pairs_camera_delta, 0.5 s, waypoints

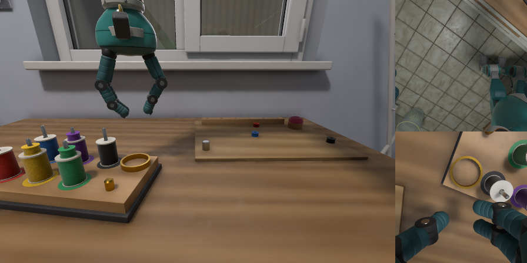R -113 -46 319, -1 94 35, -95 10 -30, 24, tips 0 -21 146, 12 20 146, -12 20 147. L -467 -241 -171, 0 94 34, 83 -19 53, 126, tips 0 75 145, 12 -74 147, -12 -74 147. Base. Head -34 20. Camera 195, 0 -94 -34

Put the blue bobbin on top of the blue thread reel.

R: position x=+167 y=+10 z=+106 rotation rx=-0.1 ry=+3.9 rz=+0.5 grip=-1 thumb thumb_x=+0 thumb_y=-1 thumb_z=+0 index index_x=+0 index_y=+0 index_z=+0 middle middle_x=+0 middle_y=+0 middle_z=+0 | L: position x=+0 y=+0 z=+0 rotation rx=-0.1 ry=+0.0 rz=+0.0 | base forward=+0 left=+0 turn_left=+0.0 | head pan=+0.1 tilt=+0.0
